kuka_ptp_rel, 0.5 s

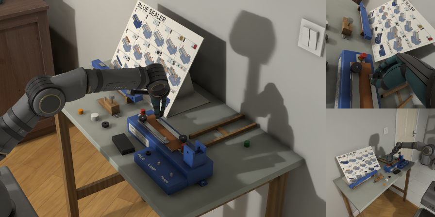R joints 8 43 2 58 32 59 -64, 634 28 97, 0 0 -100, 70 72 0, 17, tips 13 23 104, 18 52 105, 4 53 105. Torso joints 418. Base. Camera -109 -1179 1018, 45 71 -54, 85 -53 0

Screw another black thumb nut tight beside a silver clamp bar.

PTP_REL {A1 0.07, A2 0.18, A3 0.22, A4 1.03, A5 0.19, A6 -1.08, A7 -0.63}
GRIP(2.0)
